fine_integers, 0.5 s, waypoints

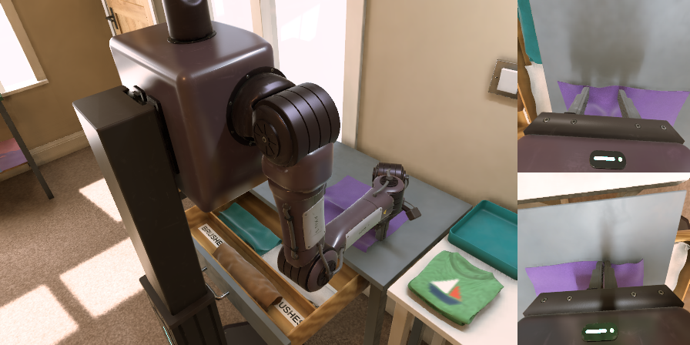R 433 -153 814, 1 0 -100, -100 0 -1, 3. L 418 92 822, 0 -1 -100, 100 0 0, 53. Base. Camera -233 -578 1613, 45 67 -59, 79 -61 -10
43331,-15321,81358,-22190,22156,-41,277,41829,9168,82199,22145,22208,-74,5294,0,0,0

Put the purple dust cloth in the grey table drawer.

43296,-15395,81096,-22203,22178,-46,519,41912,9143,81361,22140,22206,-72,5294,-4,-1,-4
